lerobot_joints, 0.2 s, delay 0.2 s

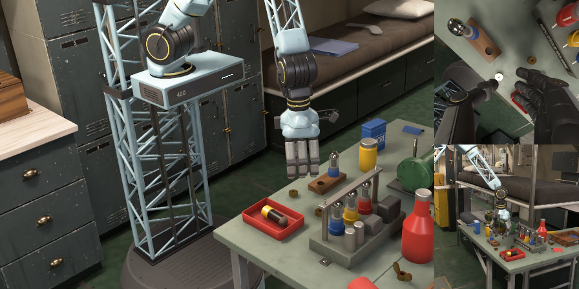R joints -21 38 -30 113 32 37 12, 664 -28 113, 1 1 -100, 74 -67 0, 33, tips 0 -29 176, 30 27 178, 0 27 178, -30 27 178. Torso joints 574. Camera 1500 -961 826, -70 55 -45, 65 76 -9
{"j1.pos": -20.9, "j2.pos": 37.8, "j3.pos": -30.1, "j4.pos": 113.2, "j5.pos": 31.9, "j6.pos": 36.6, "j7.pos": 12.5, "grip.pos": 22, "thumb_x.pos": 0.0, "thumb_y.pos": -29.1, "thumb_z.pos": 175.9, "index_x.pos": 30.3, "index_y.pos": 26.8, "index_z.pos": 177.8, "middle_x.pos": 0.0, "middle_y.pos": 27.3, "middle_z.pos": 177.9, "ring_x.pos": -30.3, "ring_y.pos": 27.5, "ring_z.pos": 178.1, "t1.pos": 573.9}

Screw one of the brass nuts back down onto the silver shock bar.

{"j1.pos": -19.1, "j2.pos": 40.9, "j3.pos": -26.5, "j4.pos": 118.2, "j5.pos": 38.1, "j6.pos": 29.1, "j7.pos": 14.3, "grip.pos": 22, "thumb_x.pos": 0.0, "thumb_y.pos": -29.3, "thumb_z.pos": 175.9, "index_x.pos": 30.3, "index_y.pos": 26.9, "index_z.pos": 177.8, "middle_x.pos": 0.0, "middle_y.pos": 27.4, "middle_z.pos": 177.9, "ring_x.pos": -30.3, "ring_y.pos": 27.6, "ring_z.pos": 178.0, "t1.pos": 573.9}
